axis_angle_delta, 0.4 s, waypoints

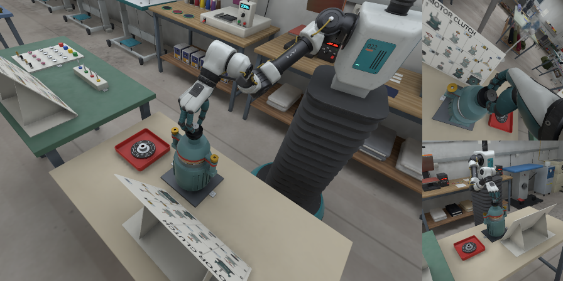R 565 -432 304, 1 1 -100, 96 -27 1, 29, tips 11 24 124, 24 66 125, 6 72 125, -10 43 56, -22 42 51. Base. Camera 1012 -171 770, -64 -28 -71, -48 87 8

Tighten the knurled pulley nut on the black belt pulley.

position: 0.0 -0.8 4.3; rotation: -0.40 0.82 -0.41 0.1; gripper: 4.8; thumb: 0.4 -1.3 0.1; index: -0.1 1.7 0.1; middle: 0.0 1.1 0.0; ring: 0.0 -0.2 0.9; little: 0.1 -0.2 0.7
base: 0.0 0.0 0.0
